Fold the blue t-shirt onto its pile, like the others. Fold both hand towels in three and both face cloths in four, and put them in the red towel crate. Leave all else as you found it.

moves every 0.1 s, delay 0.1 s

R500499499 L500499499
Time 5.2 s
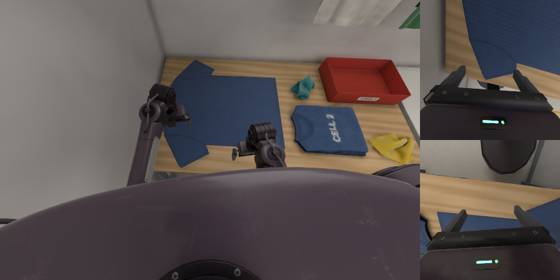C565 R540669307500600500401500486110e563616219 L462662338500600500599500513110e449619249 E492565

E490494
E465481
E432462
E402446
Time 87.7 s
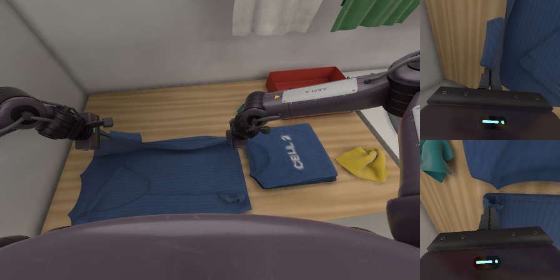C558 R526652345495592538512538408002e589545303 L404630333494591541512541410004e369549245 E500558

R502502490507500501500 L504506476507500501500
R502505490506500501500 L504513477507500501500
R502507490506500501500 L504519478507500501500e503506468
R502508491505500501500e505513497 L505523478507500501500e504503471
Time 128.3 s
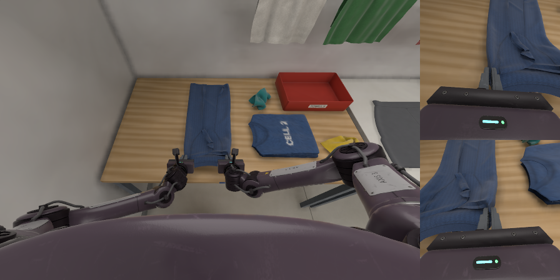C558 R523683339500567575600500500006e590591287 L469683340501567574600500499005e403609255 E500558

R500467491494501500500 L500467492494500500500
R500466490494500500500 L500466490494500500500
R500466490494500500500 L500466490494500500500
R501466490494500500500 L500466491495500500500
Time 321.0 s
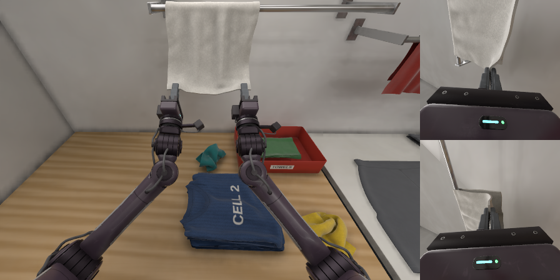C540 R529554384500458591500591542003e571618269 L472554385503458591500591542003e423614273 E500540

R502477473487497499500 L498477473488503501500
R501477474489497499500 L498477475489503501500
R501482481492498499500 L499481481492503501500
R501488488495499500500 L500487488495502500500
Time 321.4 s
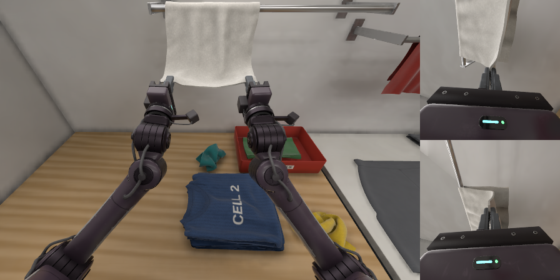C540 R530544373495474596500597526003e574617269 L471544374507474596500597526003e419613272 E500540

R500494494498499500500 L499494494
L500498497499500500500
hold
hold
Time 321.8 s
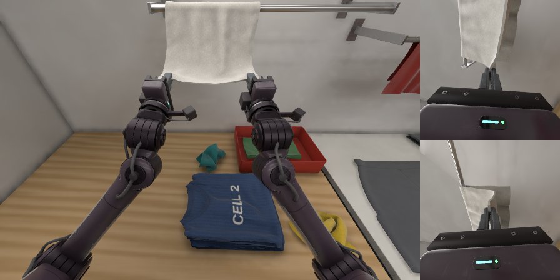C540 R530542371494477597500597523003e574617270 L471542372508478597500597522003e418612273 E500540

hold
hold
R500499499499500500500 L501500500
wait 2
R500500499
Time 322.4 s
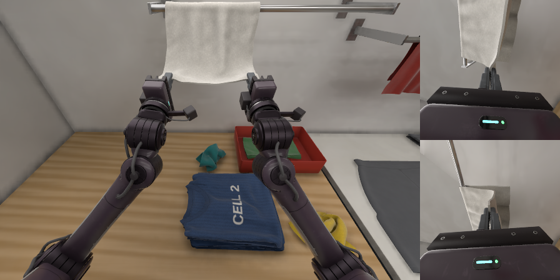C540 R530542371494478597500597522003e574617270 L471542372508477597500597523003e418612273 E500540

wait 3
R500498499 L500498499
R500494499e499495501 L500494499e500495501
R500489498e499489500 L501489499e500489501
R500483498e500484500 L501484498e500483500
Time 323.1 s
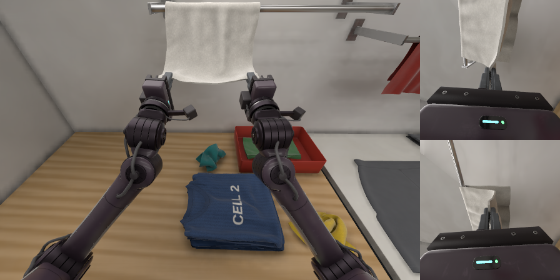C540 R530542372494478597500597522003e574617270 L471542372508477597500597523003e418612273 E500540

R500479498e499480501 L500479498e501480501
R500474498e499478503 L500474498e502478503
R500473499e498477504 L500473498e502478504
R500477499e499479502 L500477499e501479502
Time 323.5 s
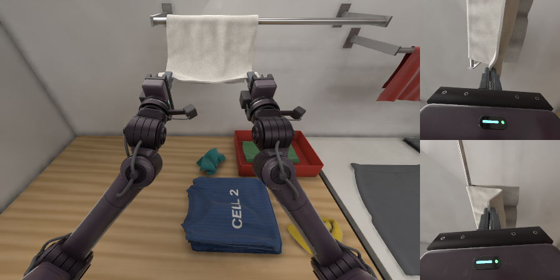C540 R530541371494478597500597522003e573616271 L471541372508477597500597523003e418612274 E500540

R500480499e500480501 L500480499e501480501
R500481498e500481500 L500481498e500481500
R500480498e500480500 L501480498e501480501
R500478498e499479501 L501479498e501479501
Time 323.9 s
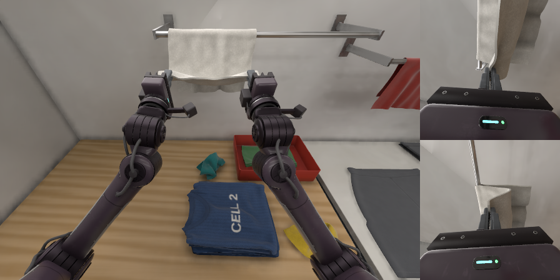C540 R530540371494478597500597522003e573616271 L471540372508478597500597523003e418612274 E500540

R500478498e499479501 L500478499e501479501
R500480499e500480500 L500480499e500480500
R500481499e500480500 L500481498e500480500
R500479498e500480501 L500479498e501480501
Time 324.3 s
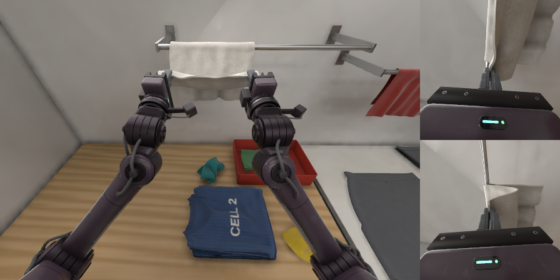C540 R530540371494478597500597522003e573616271 L471540372508477597500597523003e418612274 E500540

R500479498e499480501 L500479498e501480501
R500480498e499480500 L501480498e501480501
R500480499e500480500 L501480499e501480501
R500479498e500480501 L500479499e501480501
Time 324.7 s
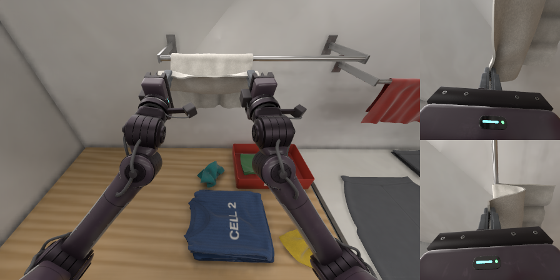C540 R530540371494478597500597522003e573616271 L471541372508478597500597523003e418612274 E500540

R501481498e500481500 L500481498e500481500
R500485498e500482497 L500485498e500482498
R500490499e501486497 L500490498e500487497
Le500494499
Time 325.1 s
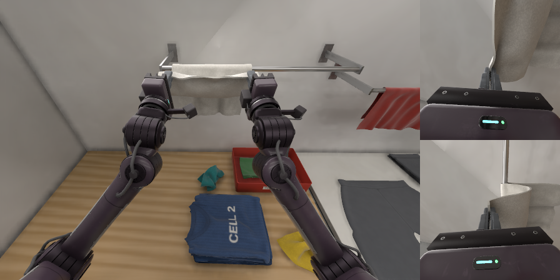C540 R530541371494478597500597522003e573616270 L471541372508478597500597523003e418612273 E500540

hold
hold
hold
hold
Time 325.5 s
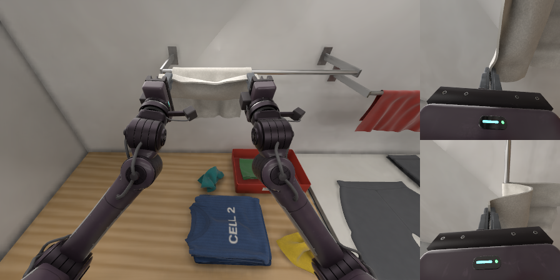C540 R530542372494478597500597522003e574617270 L471542372508478597500597523003e418612273 E500540

R500498497
hold
B495500500
B484500500
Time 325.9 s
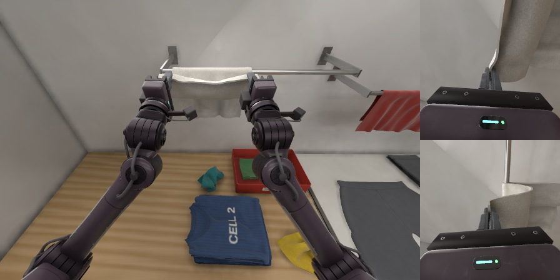C540 R530542371494478597500597522003e574617270 L471542372508477597500597523003e418612273 E500540

B471500500
L501496491 B460500500
B450500500
B443500500
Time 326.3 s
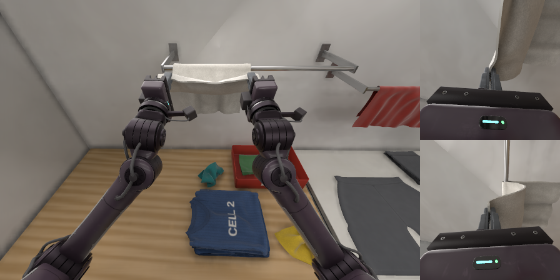C541 R530542370494478597500598522003e574616267 L471543371508478597500597522003e418612270 E500540

B439500499
B438501499
B440501500
B444500500
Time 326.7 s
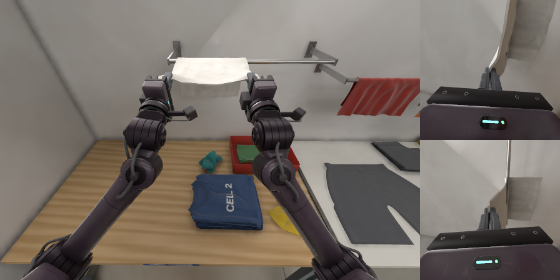C540 R530542371494477597500597523003e574617270 L471542372508477597500597523003e418612273 E500540

B451500500
B460500500
B471500500
B483500499
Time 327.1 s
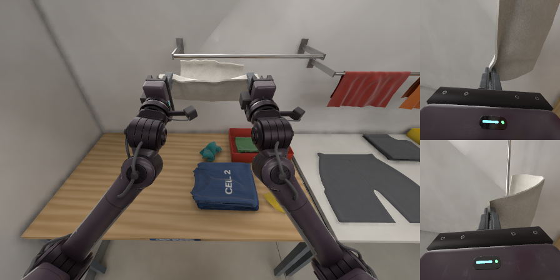C540 R530542372494477597500597523003e574617272 L471542373508477597500597523003e418612275 E500540

hold
hold
hold
hold
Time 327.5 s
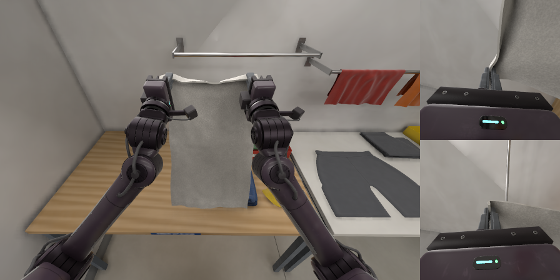C540 R530542373494478597500598522003e573617271 L471543373508478597500597522003e418612274 E500540

hold
hold
hold
hold
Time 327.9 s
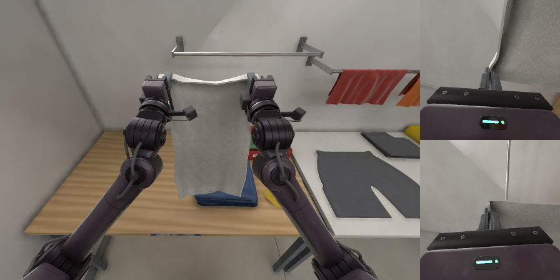C540 R530542371494478597500597522003e574617270 L471542372508477597500597523003e418612273 E500540

hold
hold
hold
hold
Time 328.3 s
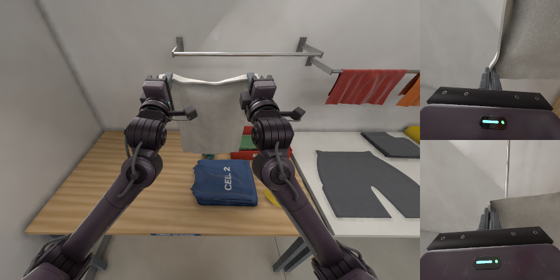C540 R530542372494478597500597522003e574617270 L471542372508478597500597522003e418612273 E500540

hold
B502503500
B507508500
B513516500
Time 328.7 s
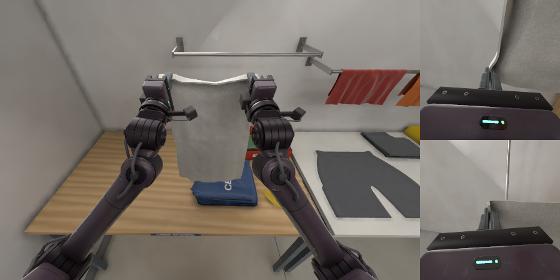C540 R530542371494478597500597522003e573617270 L471542372508477597500597523003e418612273 E500540

L496501502 B519524500
B525531500
B530536501
B533541501
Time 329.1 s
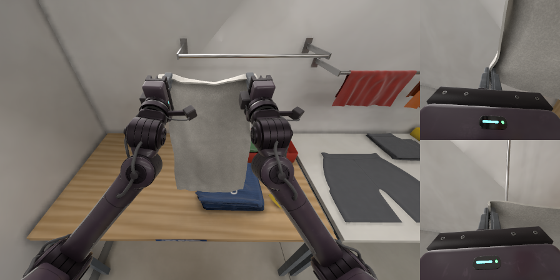C540 R529542372494478597500597522003e572617271 L471542373508478597500597523003e417612274 E500540

B537546500
B540549500
B541551500
B542552500
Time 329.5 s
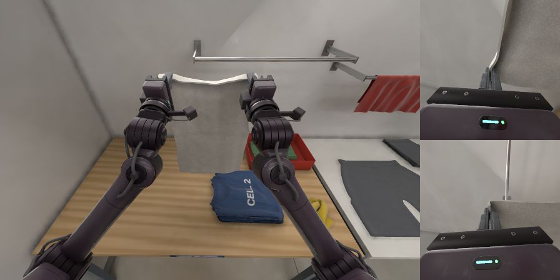C540 R530542372494478597500597522003e573617270 L471542372508477597500597523003e418612273 E500540

B542552500
B541550501
B539548500
B536545500
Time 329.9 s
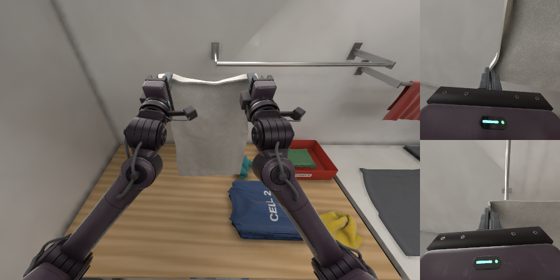C540 R530542371494478597500597522003e574617269 L471542372508478597500597522003e419612272 E500540

B533541500
B529535500
B523529500
B518522500
